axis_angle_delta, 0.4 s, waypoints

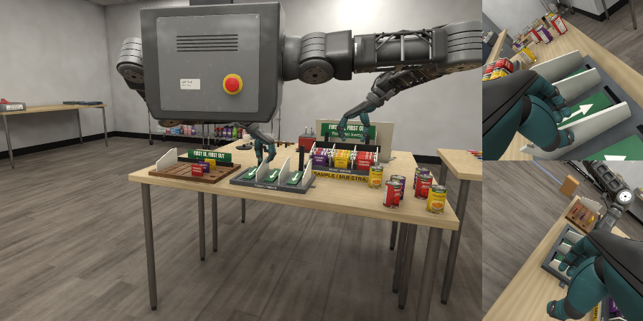R 372 -398 237, 0 0 -100, 14 99 0, 49, tips 15 15 124, 21 79 126, 4 79 125, -13 79 122. L 539 -53 96, -1 -2 -100, 18 98 -2, 19, tips 15 -30 124, 24 -63 125, 7 -63 125, -10 -40 66. Base. Camera -834 -244 431, 95 21 -24, 21 -98 0

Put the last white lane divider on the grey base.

right position: 0.1 0.0 0.0; rotation: 0.30 0.95 -0.06 0.5; gripper: 4.9; thumb: 0.0 0.0 0.0; index: 0.0 0.0 0.0; middle: 0.0 0.0 0.0; ring: 0.0 -0.1 0.0
left position: 1.5 0.6 3.4; rotation: -0.38 0.60 0.71 13.7; gripper: 3.2; thumb: 0.0 0.6 0.0; index: 0.0 -0.7 0.0; middle: 0.0 -0.7 0.0; ring: 0.0 0.0 -0.1
base: 0.0 0.0 0.0
